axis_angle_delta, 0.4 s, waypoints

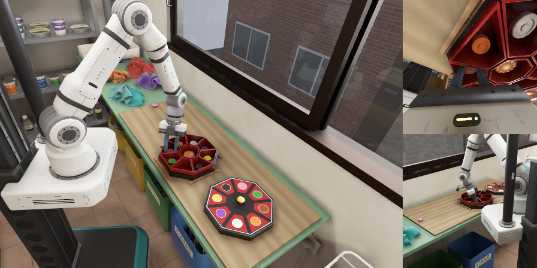R 394 157 864, -12 -36 -93, 95 -30 0, 31. Base. Camera 397 -691 1601, 12 79 -61, 99 -10 6

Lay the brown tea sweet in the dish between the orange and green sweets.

position: 0.0 0.0 -0.1; gripper: 3.4
